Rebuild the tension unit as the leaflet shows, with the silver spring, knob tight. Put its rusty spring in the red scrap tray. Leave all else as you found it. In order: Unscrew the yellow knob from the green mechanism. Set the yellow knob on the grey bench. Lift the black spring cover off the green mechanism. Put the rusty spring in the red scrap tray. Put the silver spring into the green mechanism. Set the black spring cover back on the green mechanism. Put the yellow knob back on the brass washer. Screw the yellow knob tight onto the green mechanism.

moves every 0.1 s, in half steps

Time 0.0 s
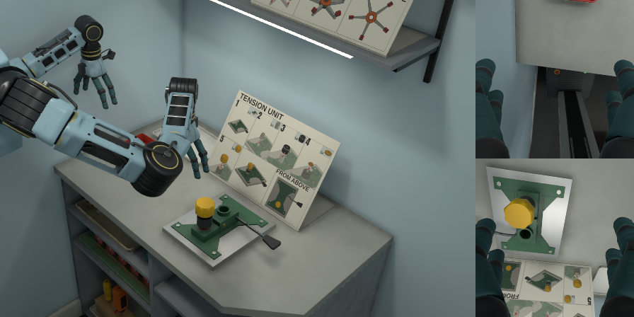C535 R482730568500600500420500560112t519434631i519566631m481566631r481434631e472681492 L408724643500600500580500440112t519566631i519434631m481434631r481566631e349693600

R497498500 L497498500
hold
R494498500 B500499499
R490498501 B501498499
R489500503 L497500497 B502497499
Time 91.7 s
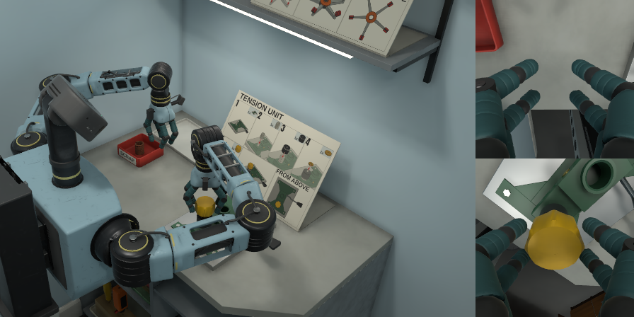C535 R498761560500600500600500510053t519465631i519535631m481535631r481465631e527716490 L461750626500600500570500428032t519524631i519476631m481476631r481525631e386711621

R498498499500356500500
R499498497500356500500
R499500497500356500500
R499500497500362500500t500505501i500495500m500495501r500505500
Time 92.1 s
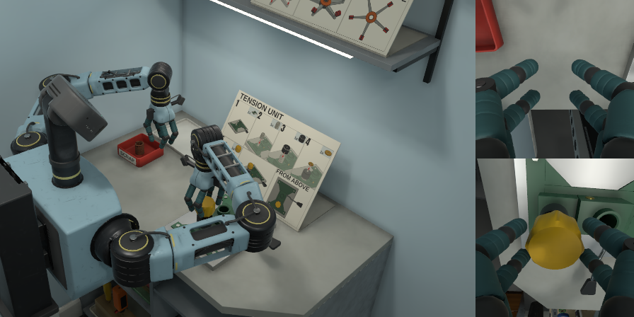C535 R498760561500600500556500583053t519465631i519535631m481535631r481465631e527716490 L461750626500600500570500428032t519524631i519476631m481476631r481525631e386711621

R499500497500400500500
R501498498500446500500i500495500r500505500
R501498498500480500500t500505500i500495500m500495500r500506500
Rt500505500i500495500m500495500r500505500
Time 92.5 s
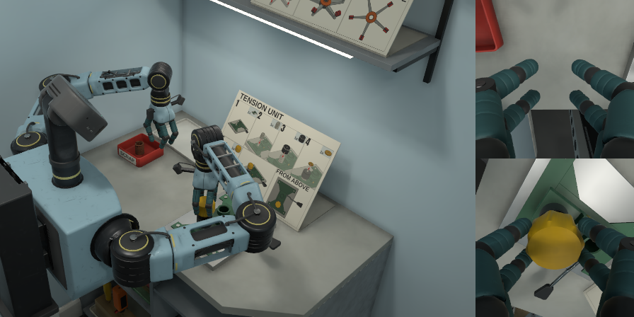C535 R498760561500600500514500599043t519471632i519530631m481530631r481470631e527717490 L461750626500600500570500428032t519524631i519476631m481476631r481525631e386711621

R499500497t500506498i500492498m500492498r500508498
Rt500517495i500475492m500476492r500525492
Rt500526489i500462482m500462482r500538482
R499498497500508500500t500526490i500462483
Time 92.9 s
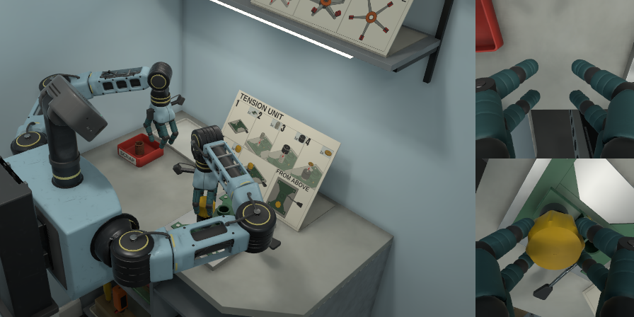C535 R498761561500600500513500599037t519474631i519527631m481526631r481474631e527717490 L461750626500600500570500428032t519524631i519476631m481476631r481525631e386711621

R499498497500548500500t500524491i500465484m500465484r500534484
R499498497500596500500t499520493i500469488m500469488r500530488
R498498499500630500500t499516495i500475491m500475491r500524491
R498498499500642500500t499518495i500472490m500473490r500526490
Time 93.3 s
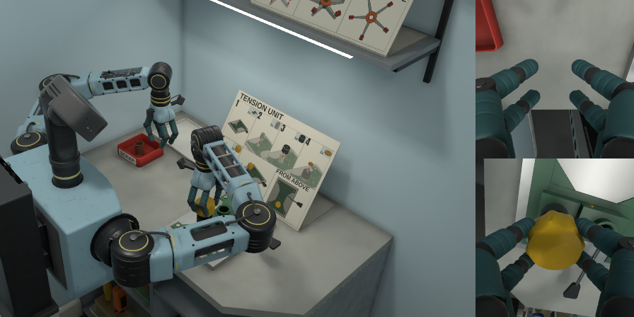C535 R498761560500600500556500583036t519474630i519527631m481526630r481474631e527717490 L461750626500600500570500428032t519524631i519476631m481476631r481525631e386711621

R499498497502644501500t499520493i500469488m500470488r500529488
R499498497502644501500t499522492i500467486m500467486r500532486e500494500
R499498497502644501500
R499498497500644500500
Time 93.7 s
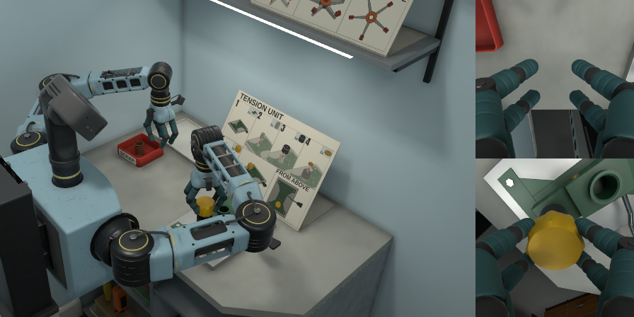C535 R498761560500600500600500509036t519474630i519526631m481526630r481474630e527716490 L461750626500600500570500428032t519524631i519476631m481476631r481525631e386711621

R499498497500644500500
R501498498500644500500
R501498498502646501500
R499498497503646499500
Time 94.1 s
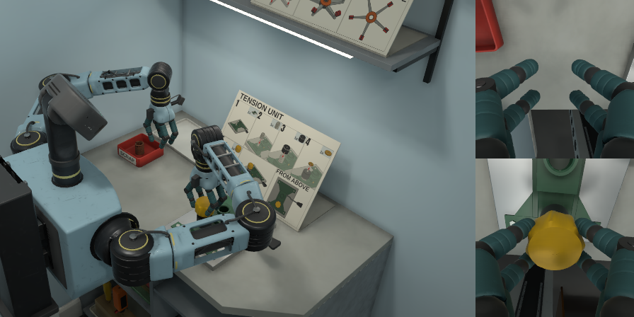C535 R498761561500600500570500429036t519474630i519526631m481526630r481474630e527716490 L461750626500600500570500428032t519524631i519476631m481476631r481525631e386711621

R499498497501644498500
R499498497500644500500e499492502
R499498497500644500500
R499498497502646501500
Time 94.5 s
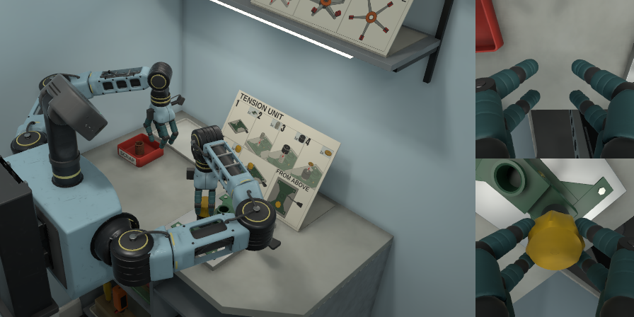C535 R498761561500600500489500401036t519474630i519527631m481526630r481474630e527715490 L461750626500600500570500428032t519524631i519476631m481476631r481525631e386711621

R499498497501646498500 L499498497
R499498497500644500500
R499498497500644500500
R499498497500644500500
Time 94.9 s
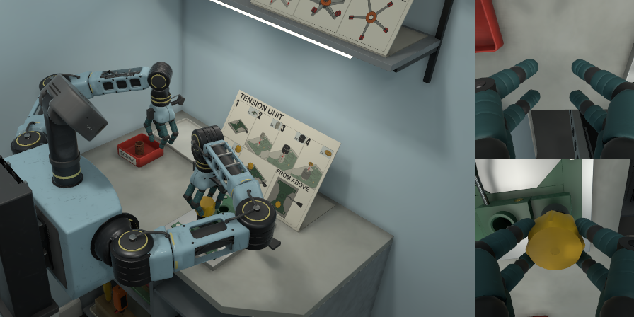C535 R498761561500600500416500446036t519474630i519527631m481526630r481474630e527714490 L461750626500600500570500428032t519524631i519476631m481476631r481525631e386711621

R499498497501644498500
R499498497500644500500
R499498497500644500500
R499498497500638500500t500516495i500475491m500475491r500524491
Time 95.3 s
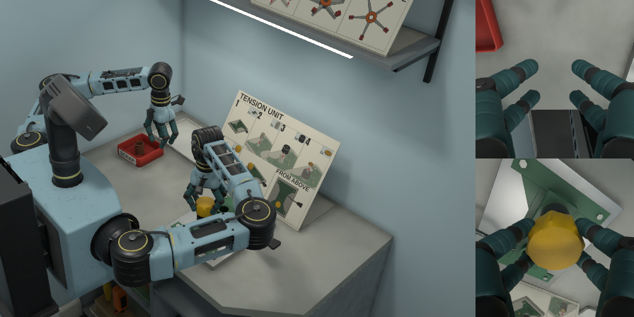C535 R498761561500600500405500530036t519474630i519527631m481526630r481474630e527714490 L461750626500600500570500428032t519524631i519476631m481476631r481525631e386711621

R499498497500600500500t500506499i500491498m500491498r500508498
R499498497500556500500t500499500i500501500m500501500r500499500
Rt500497500i500503500m500503500r500497500
R499498497500498500500t500495500i500505500m500505500r500496500
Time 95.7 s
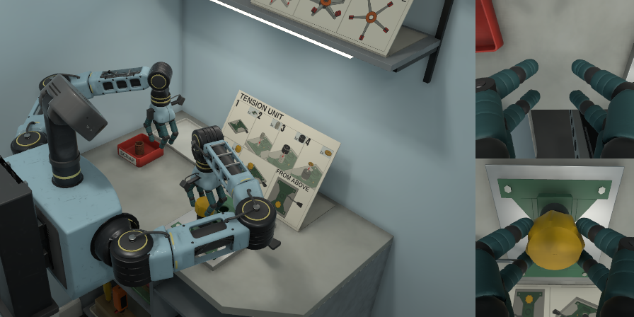C535 R498761561500600500428500569041t519472631i519529631m481528631r481472631e527714490 L461750626500600500570500428032t519524631i519476631m481476631r481525631e386711621

R499498497500452500500t499493500i500507500m500507500r500492500
R499498497500404500500i500507500m500507500r500492500e499496502
R499500497500370500500i500504500m500504500r500495500
R499500497501358498500
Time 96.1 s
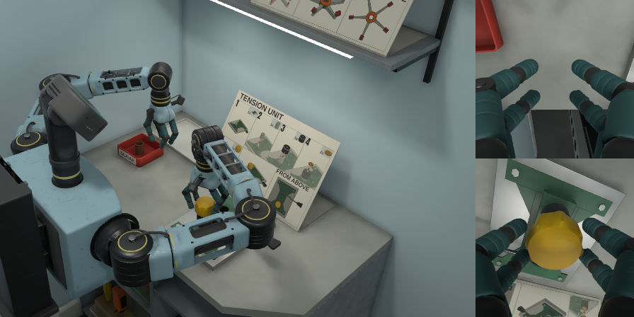C535 R498761561500600500404500530054t518465631i519535631m481535631r481465631e527713490 L461750626500600500570500428032t519524631i519476631m481476631r481525631e386711621

R499500497501356498500
R499498497500356500500
R499498497500356500500
R499498497500356500500
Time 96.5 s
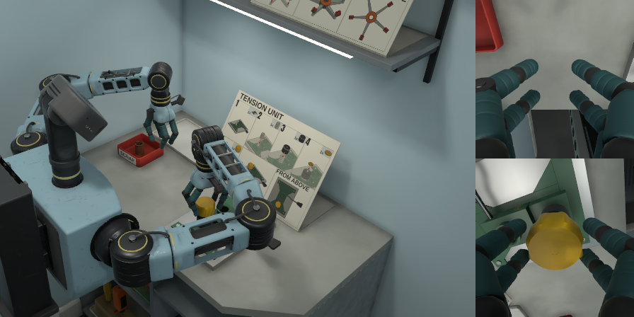C535 R498761561500600500417500445054t518465631i519535631m481535631r481465631e527714490 L461750626500600500570500428032t519524631i519476631m481476631r481525631e386711621

R499500497501356498500
R499500497501356498500
R499500497500356500500
R499500497500356500500
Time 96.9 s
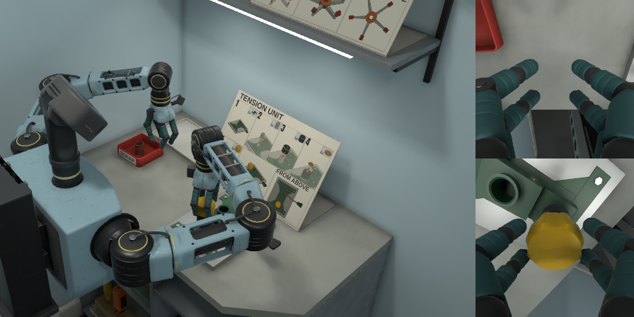C535 R498761561500600500479500402054t518465631i519535631m481535631r481465631e527715490 L461750626500600500570500428032t519524631i519476631m481476631r481525631e386711621

R499500497500356500500
R499498497501356498500
R498498499500356500500
R498498499500356500500
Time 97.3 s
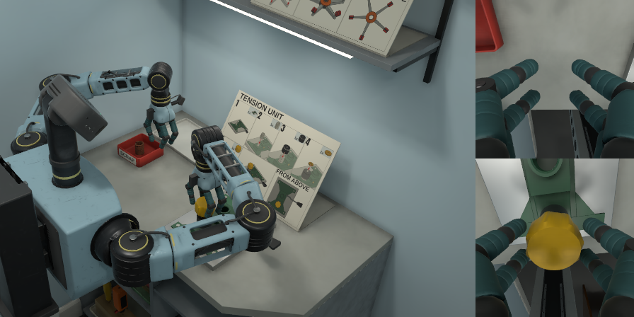C535 R498761560500600500570500429054t518465631i519535631m481535631r481465631e527716490 L461750626500600500570500428032t519524631i519476631m481476631r481525631e386711621

R499498497500356500500
R499498497502354501500
R499500497500354500500
R499500497500356500500
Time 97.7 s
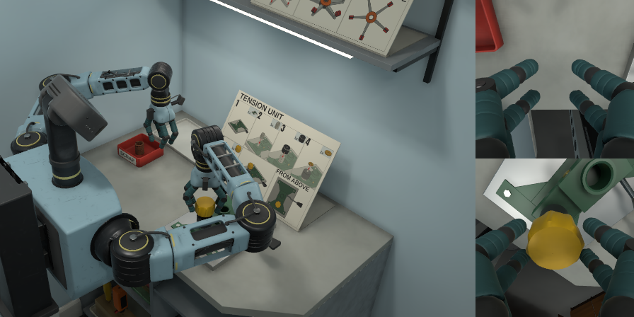C535 R498761561500600500599500510054t518465631i519535631m481535631r481465631e527716490 L461750626500600500570500428032t519524631i519476631m481476631r481525631e386711621

R499500497500356500500
R499500497500356500500
R499500497500356500500
R499498497500364500500t500506500i500494500m500494500r500506500
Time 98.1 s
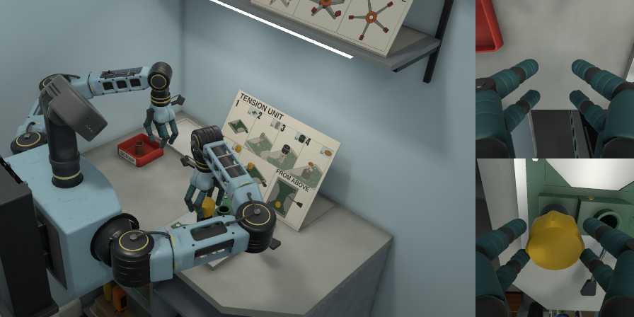C535 R498761561500600500555500583054t518465631i519535631m481535631r481465631e527717490 L461750626500600500570500428032t519524631i519476631m481476631r481525631e386711621

R499498497500402500500t500503500i500495500m500495500r500505500
R499498497500444500500t500513498i500480496m500481496r500520496
Rt500505500i500495500m500495500r500505500
Rt500504501i500500501m500501501r500500501
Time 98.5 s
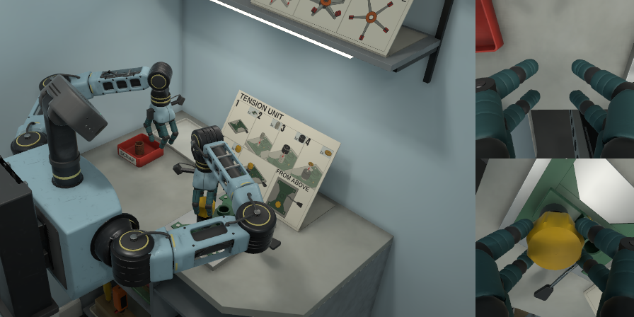C535 R498761561500600500514500599039t518472630i519528630m481528630r481473630e527717490 L461750626500600500570500428032t519524631i519476631m481476631r481525631e386711621

Rt500507499i500488498m500488498r500513498
Rt500519494i500470489m500470489r500530489
Rt500528488i500456477m500456478r500543478
R501500498500508500500t500525490i500459480m500459480r500540480
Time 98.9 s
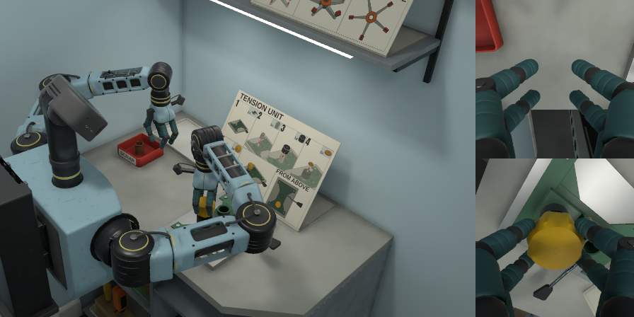C535 R498761560500600500513500599036t519474630i519526631m481526630r481474631e527717490 L461750626500600500570500428032t519524631i519476631m481476631r481525631e386711621

R499500497500548500500t500523491i500462482m500462482r500538482e499490502
R499500497500596500500t500522492i500464483m500464483r500536483
R499500497500630500500t500521492i500465484m500466484r500535484
R499500497500642500500t499520493i500466485m500466485r500534485
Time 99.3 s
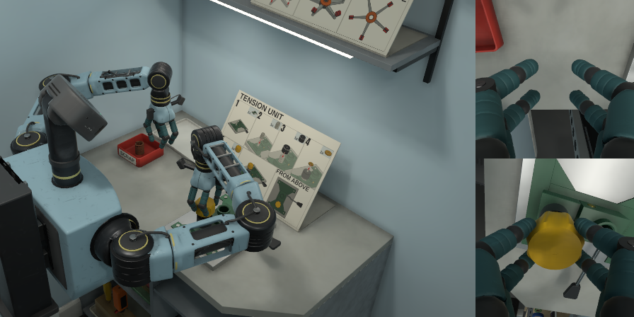C535 R498761561500600500556500583035t519475630i519526630m481526630r481474631e527716490 L461750626500600500570500428032t519524631i519476631m481476631r481525631e386711621

R499500497502644501500m500467485r500533485
R499500497502644501500t499519493
R499500497502644501500i500467486m500467486
R499500497500644500500
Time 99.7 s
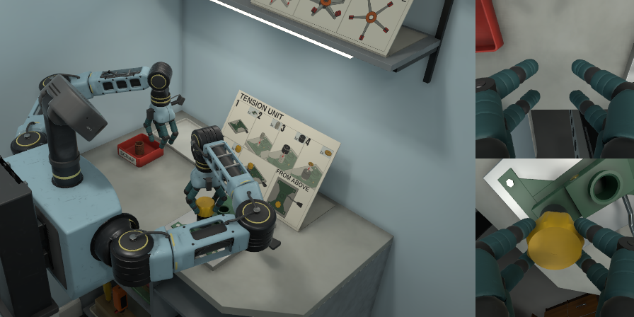C535 R498761561500600500600500509035t519474630i519526630m481526630r481474631e527716490 L461750626500600500570500428032t519524631i519476631m481476631r481525631e386711621

R499500497500644500500t500521493i500465485m500466485r500534485
R499500497500644500500
R499500497500646500500i500465484r500535484
R499500497500646500500
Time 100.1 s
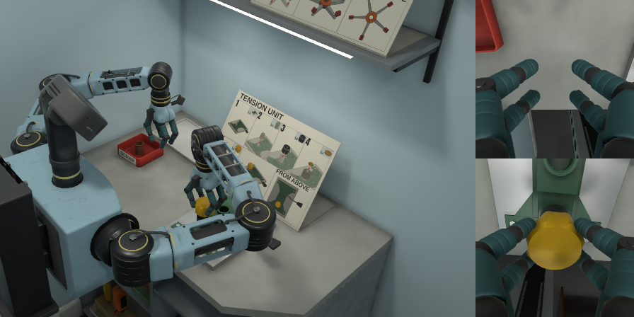C535 R498761561500600500578500437035t519475630i519526631m481526630r481474631e527715490 L461750626500600500570500428032t519524631i519476631m481476631r481525631e386711621

R499500497501644498500t499520493i500466485r500534484
R499500497501644498500
R499500497501644498500
R499500497500644500500
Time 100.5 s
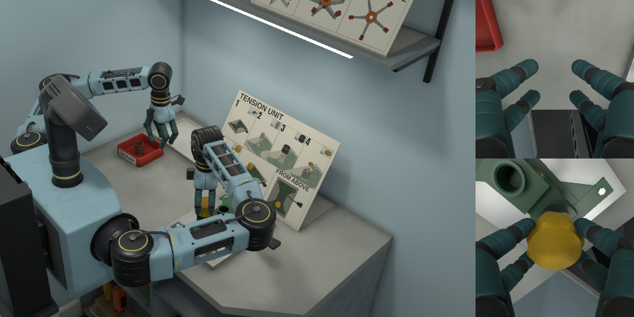C535 R498761561500600500500500400035t519474630i519526630m481526630r481474631e527715490 L461750626500600500570500428032t519524631i519476631m481476631r481525631e386711621

R499500497500644500500
R499500497500646500500
R499500497500646500500
R499500497500646500500
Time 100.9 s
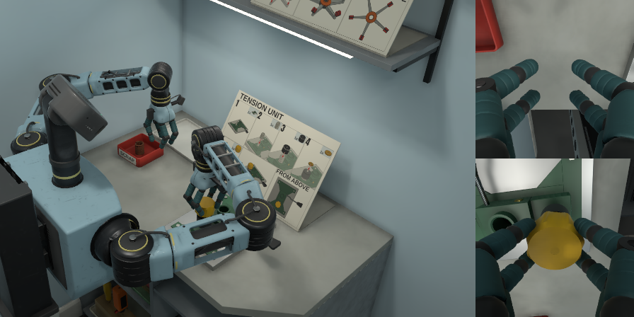C535 R498761561500600500416500446035t519474630i519526630m481526630r481474630e527715490 L461750626500600500570500428032t519524631i519476631m481476631r481525631e386711621

R499500497500644500500e499492502
R499500497500644500500i501465484m501466485r501534484
R499500497500644500500
R499500497500638500500t499516495i501473490m501473490r501527490
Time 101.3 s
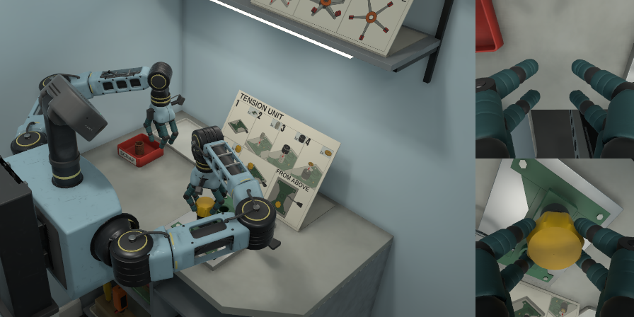C535 R498761561500600500405500531035t519474630i519526630m481526630r481474630e527714490 L461750626500600500570500428032t519524631i519476631m481476631r481525631e386711621

R499500497500598500500t500505499i500490498m500491498r500510498
R499500497500554500500t500499500i500501500m500501500r500499500
Rt500497500i500503500m500503500r500497500
R499500497500498500500t500495500i500505500m500505500r500495500
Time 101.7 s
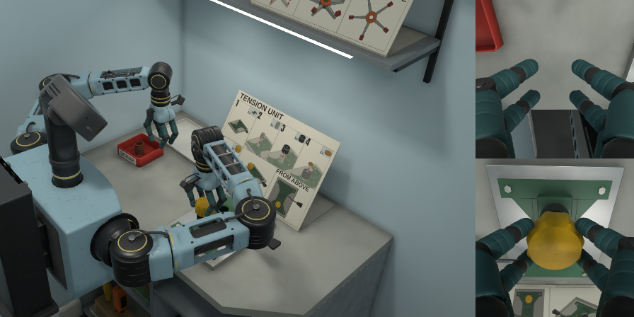C535 R498761561500600500427500569040t519472630i519528631m481528631r481472631e527713490 L461750626500600500570500428032t519524631i519476631m481476631r481525631e386711621

R499500497500452500500t500493500i500507500m500507500r500492500
R499500497500404500500t500493501i500507500m500508500
R499498497500372500500t500496501i500504500m500504500r500496500
R499498497500360500500
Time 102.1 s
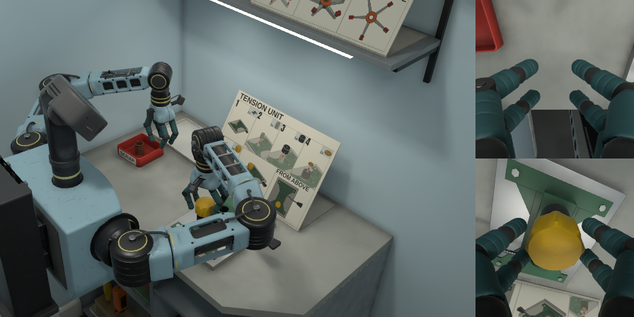C535 R498761560500600500408500539053t519465631i519534631m481535631r481466631e527714490 L461750626500600500570500428032t519524631i519476631m481476631r481525631e386711621

R498498499500356500500
R498500499501356498500
R499500497501356498500
R499500497501356498500
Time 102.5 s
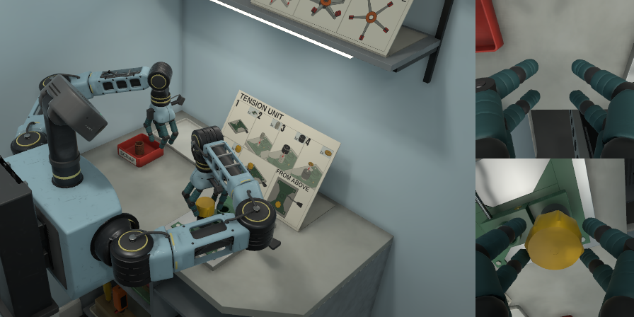C535 R498761561500600500416500445054t519465631i519535631m481535631r481465631e527715490 L461750626500600500570500428032t519524631i519476631m481476631r481525631e386711621

R499498497500356500500
R499498497500356500500
R499498497500356500500
R499500497500356500500
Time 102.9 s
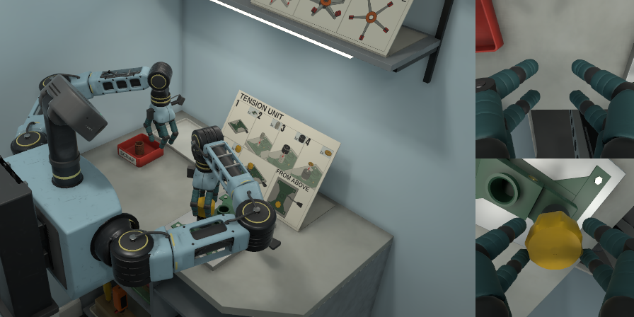C535 R498761561500600500489500401054t519465631i519535631m481535631r481465631e527716490 L461750626500600500570500428032t519524631i519476631m481476631r481525631e386711621

R499500497500354500500
R499500497501354498500
R499498497501356498500
R499498497500356500500
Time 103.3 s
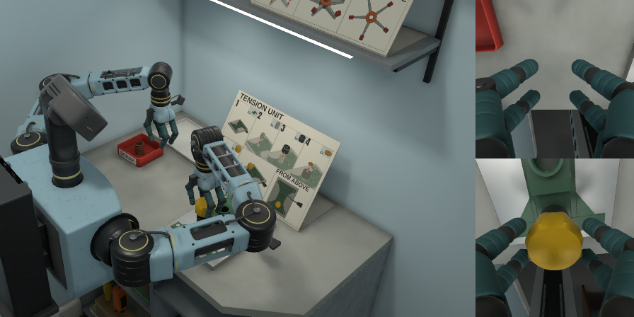C535 R498761561500600500563500422054t519465631i519535631m481535631r481465631e527716490 L461750626500600500570500428032t519524631i519476631m481476631r481525631e386711621

R499498497500356500500
R499500497500356500500
R499500497500356500500
R499500497500356500500
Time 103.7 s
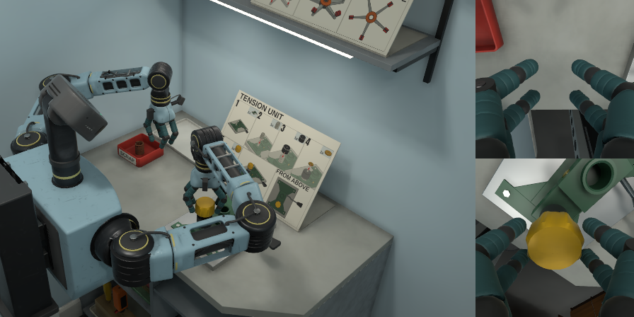C535 R498761560501600500600499510054t519465631i519535631m481535631r481465631e527717490 L461750626500600500570500428032t519524631i519476631m481476631r481525631e386711621

R501498498500356500500
R501498498500356500500
R499500497500356500500
R499500497500362500500t500506500i500494500m500494500r500505500
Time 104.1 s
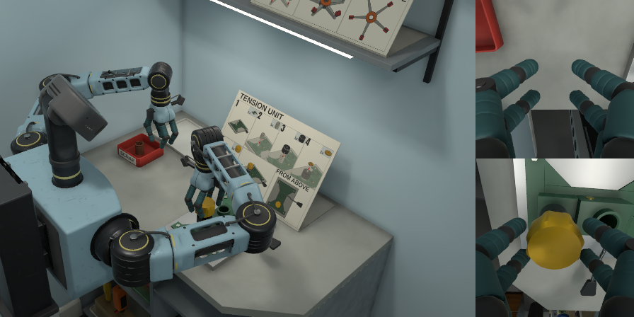C535 R498761561500600500556499583054t519465631i519535631m481535631r481465631e527717490 L461750626500600500570500428032t519524631i519476631m481476631r481525631e386711621

R499500497500400500500t500510500i500490500m500490500
R499498497500446500500t500505500i500495500m500495500
R499498497500480500500t500505500i500495500m500495500r500505500
Rt499500500i500501500m500501500r500505500
